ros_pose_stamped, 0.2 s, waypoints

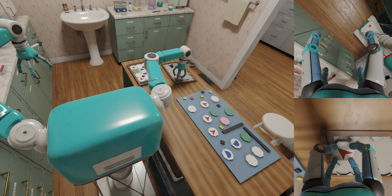R 393 -647 55, -1 0 -100, 65 -76 -1, 43, tips 0 -27 123, 29 0 123, 0 30 123, -30 0 123. L 499 282 273, 0 0 -100, 0 -100 0, 126, tips 0 73 123, 73 0 123, 0 -73 123, -73 0 123. Base. Camera -327 10 768, 60 -32 -74, -41 -91 6
right_pose: {position: {x: 0.3928, y: -0.6471, z: 0.0552}, orientation: {x: -0.937, y: -0.348, z: 0.005, w: 0.004}}
right_gripper: {position: 0.0432}
right_thumb: {thumb_x: 0.0000, thumb_y: -0.0267, thumb_z: 0.1226}
right_index: {index_x: 0.0291, index_y: 0.0000, index_z: 0.1231}
right_middle: {middle_x: 0.0000, middle_y: 0.0299, middle_z: 0.1234}
right_ring: {ring_x: -0.0300, ring_y: 0.0000, ring_z: 0.1232}
left_pose: {position: {x: 0.4988, y: 0.2823, z: 0.2735}, orientation: {x: 1.000, y: 0.000, z: -0.001, w: 0.000}}
left_gripper: {position: 0.1261}
left_thumb: {thumb_x: 0.0000, thumb_y: 0.0727, thumb_z: 0.1231}
left_index: {index_x: 0.0728, index_y: 0.0000, index_z: 0.1231}
left_middle: {middle_x: 0.0000, middle_y: -0.0728, middle_z: 0.1231}
left_ring: {ring_x: -0.0728, ring_y: 0.0000, ring_z: 0.1231}
base: {forward: 0.0000, left: 0.0000, turn_left: 0.000}

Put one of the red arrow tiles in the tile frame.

right_pose: {position: {x: 0.3949, y: -0.6472, z: 0.0537}, orientation: {x: -0.939, y: -0.344, z: 0.001, w: 0.002}}
right_gripper: {position: 0.0286}
right_thumb: {thumb_x: 0.0000, thumb_y: -0.0052, thumb_z: 0.1121}
right_index: {index_x: -0.0034, index_y: 0.0000, index_z: 0.1056}
right_middle: {middle_x: 0.0000, middle_y: -0.0036, middle_z: 0.1059}
right_ring: {ring_x: 0.0035, ring_y: 0.0000, ring_z: 0.1057}
left_pose: {position: {x: 0.4985, y: 0.2824, z: 0.2736}, orientation: {x: 1.000, y: 0.000, z: 0.000, w: 0.000}}
base: {forward: -0.0001, left: 0.0000, turn_left: 0.000}
